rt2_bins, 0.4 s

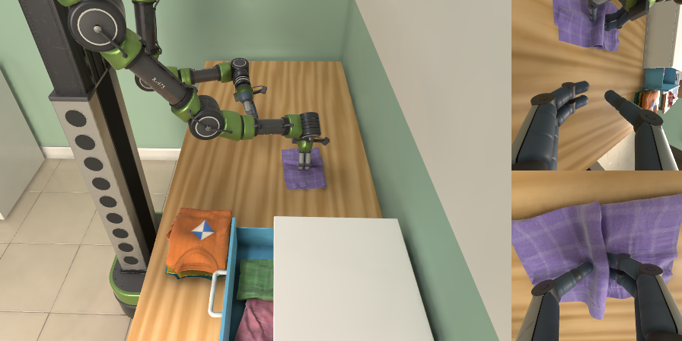R 599 9 795, 0 -2 -100, 0 -100 2, 12, tips 0 -14 142, 12 16 144, -12 16 144. L 414 103 906, 29 -62 -73, -7 -78 63, 22, tips 0 20 146, 12 -19 147, -12 -19 146. Base. Camera 470 -1089 1765, -3 74 -67, 100 3 -1

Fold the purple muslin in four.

0 128 127 128 126 128 128 200 128 122 130 128 132 130 128 132 130 128 128 128 128 128 128 209 128 128 128 128 128 128 128 128 128 128 128 128
